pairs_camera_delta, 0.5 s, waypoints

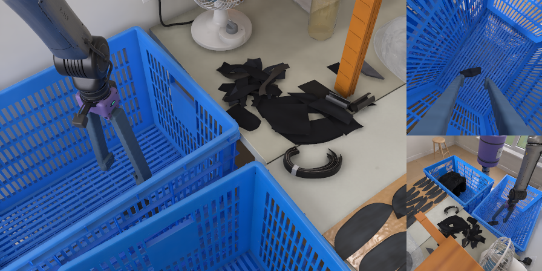R -212 88 1226, 6 59 80, -89 -33 31, 89. Camera 1597, -6 -60 -80

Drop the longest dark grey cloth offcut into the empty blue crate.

position x=-6 y=-68 z=-88 rotation rx=-0.3 ry=-0.1 rz=+0.1 grip=+22
